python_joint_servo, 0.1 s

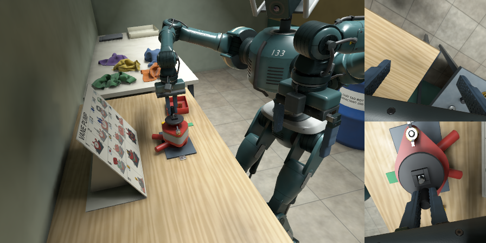R joints 113 40 -111 106 -75 81 -11, 440 -165 142, 0 -1 -100, 96 -29 0, 15. L joints -16 125 26 97 124 -92 21, 406 389 290, 0 0 -100, 0 100 0, 110. Torso joints 351. Base. Camera 850 689 624, -41 -77 -49, -86 50 -8
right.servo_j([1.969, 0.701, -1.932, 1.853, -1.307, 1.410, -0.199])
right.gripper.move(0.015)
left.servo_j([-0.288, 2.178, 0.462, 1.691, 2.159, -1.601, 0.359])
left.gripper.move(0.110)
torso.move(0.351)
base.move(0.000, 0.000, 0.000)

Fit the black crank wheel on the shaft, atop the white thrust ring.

right.servo_j([1.965, 0.701, -1.933, 1.854, -1.311, 1.406, -0.199])
right.gripper.move(0.008)
left.servo_j([-0.289, 2.179, 0.462, 1.690, 2.160, -1.601, 0.358])
